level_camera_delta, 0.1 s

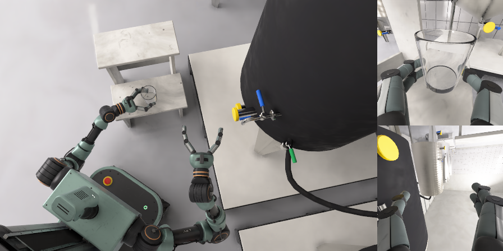R 52 1115 302, 4 0 100, -100 0 4, 123, tips 0 -71 146, 12 69 147, -12 69 147. L -213 1499 595, 86 19 48, 49 0 -87, 66, tips 0 46 145, 12 -37 146, -12 -37 146. Camera 1802, 0 96 28, 100 0 0

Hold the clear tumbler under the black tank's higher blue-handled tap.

R500500500500500500499t500501500i500500500m500500500 L515457487500514500485t500475496i500519496m500519496
